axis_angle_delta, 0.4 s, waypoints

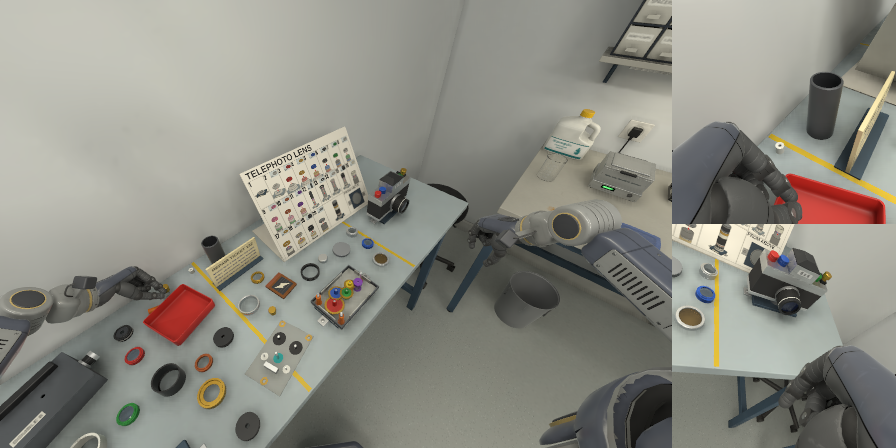R 483 -398 191, 0 0 -100, 99 17 0, 25, tips 15 19 124, 15 74 126, 6 44 74, -10 41 66, -22 39 59. L 524 398 88, 4 -57 -82, -100 -6 0, 0, tips 15 -40 124, 16 -53 126, 6 -43 74, -10 -40 66, -21 -39 59. Base. Camera 114 -9 701, 70 -8 -71, -11 -99 0

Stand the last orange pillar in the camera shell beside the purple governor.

right position: 0.0 0.0 0.0; gripper: 2.5; thumb: 0.0 0.0 0.0; index: 0.0 0.0 0.0; middle: 0.0 0.0 0.0; ring: 0.0 0.0 0.0; little: 0.0 0.0 0.0
left position: 0.1 3.4 -2.7; rotation: 0.93 -0.02 -0.37 25.7; gripper: 1.3; thumb: 0.0 1.3 0.0; index: -0.1 -1.3 0.0; middle: 0.0 0.0 0.0; ring: 0.0 0.0 0.0; little: 0.1 0.0 0.0
base: 0.0 0.0 0.0
